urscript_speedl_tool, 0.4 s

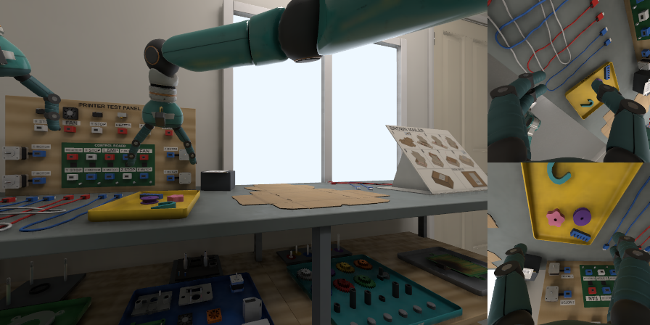R -209 -10 488, -14 92 36, -93 0 -36, 126, tips 0 -75 146, 12 74 147, -12 74 147. L -409 -65 343, 4 93 37, 42 -35 84, 70, tips 0 45 146, 12 -42 147, -12 -42 147. Base. Head -21 0. Camera 910, 0 0 100, 100 0 0

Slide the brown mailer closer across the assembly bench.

speedl(in_tool([0.000, 0.000, 0.000, 0.00, 0.00, 0.00]), a=5) # right
rq_move(0) # right
set_thumb([0.000, 0.000, 0.000]) # right
set_index([0.000, 0.000, 0.000]) # right
set_middle([0.000, 0.000, 0.000]) # right
speedl(in_tool([0.000, 0.000, 0.000, 0.00, 0.00, 0.00]), a=5) # left
rq_move(112) # left
set_thumb([0.000, 0.000, 0.000]) # left
set_index([0.000, 0.000, 0.000]) # left
set_middle([0.000, 0.000, 0.000]) # left
set_base([-0.004, -0.019, -0.005])
set_head([0.00, 0.00])
